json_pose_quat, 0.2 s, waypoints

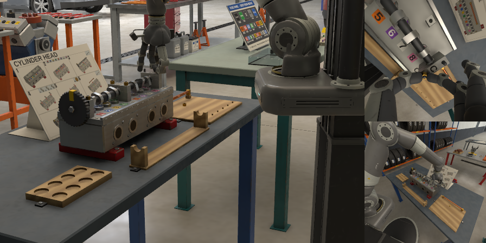R 488 -381 194, 2 -4 -100, 44 -89 5, 8, tips 0 -18 157, 30 96 176, 0 13 160, -30 95 176. Base. Camera 327 1646 614, 3 -96 -29, -100 -3 -1
{"arm": {"position": [0.488, -0.381, 0.194], "rotation": [0.024, 0.973, 0.228, 0.006], "gripper": 0.008, "thumb": [0.000, -0.018, 0.157], "index": [0.030, 0.096, 0.176], "middle": [0.000, 0.013, 0.160], "ring": [-0.030, 0.095, 0.176]}, "base": [0.000, 0.000, 0.000]}

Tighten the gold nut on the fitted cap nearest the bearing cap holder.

{"arm": {"position": [0.489, -0.383, 0.195], "rotation": [0.024, 0.973, 0.229, 0.006], "gripper": 0.009, "thumb": [0.000, -0.020, 0.157], "index": [0.030, 0.097, 0.176], "middle": [0.000, 0.014, 0.160], "ring": [-0.030, 0.096, 0.175]}}
